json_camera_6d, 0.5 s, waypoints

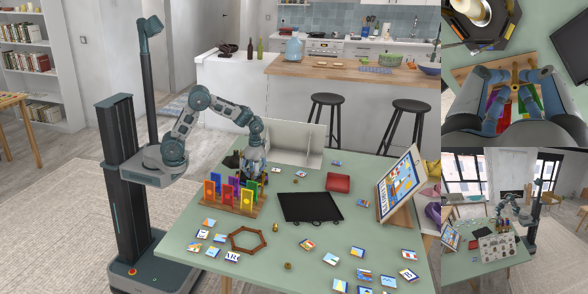R 163 130 1658, 0 89 45, 16 45 -88, 28, tips 0 -24 158, 24 0 158, 0 24 158, -24 0 158. Base. Camera 1801, 0 -89 -45
{"arm": {"position": [0.163, 0.130, 1.658], "rotation": [0.987, -0.074, 0.141, 0.159, 0.447, -0.880], "gripper": 0.028, "thumb": [0.000, -0.024, 0.158], "index": [0.024, 0.000, 0.158], "middle": [0.000, 0.024, 0.158], "ring": [-0.024, 0.000, 0.158]}, "base": [0.000, 0.000, 0.000]}

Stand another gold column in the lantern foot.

{"arm": {"position": [0.163, 0.130, 1.658], "rotation": [0.987, -0.076, 0.140, 0.159, 0.447, -0.880], "gripper": 0.016, "thumb": [0.000, -0.017, 0.158], "index": [0.017, 0.000, 0.158], "middle": [0.000, 0.019, 0.158], "ring": [-0.017, 0.000, 0.158]}, "base": [0.000, 0.000, 0.000]}
